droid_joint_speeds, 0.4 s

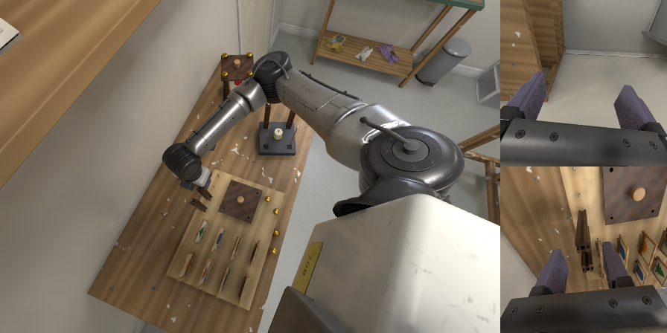R joints 64 39 -91 112 65 -82 -23, 430 -144 224, 0 0 -100, -99 -14 1, 48. L joints 76 101 -103 122 77 -66 24, 279 519 288, 0 0 -100, 0 100 0, 94. Torso joints 618. Base. Head -62 68. Camera 186 -50 862, 17 -32 -93, -89 -46 0

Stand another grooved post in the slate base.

[-0.04, -0.07, -0.02, -0.06, -0.06, 0.03, 0.03, 0.48, 0.00, 0.00, 0.00, 0.00, 0.00, 0.00, 0.00, 0.00, 0.000, 0.000, 0.000, 0.000, 0.00, 0.00]
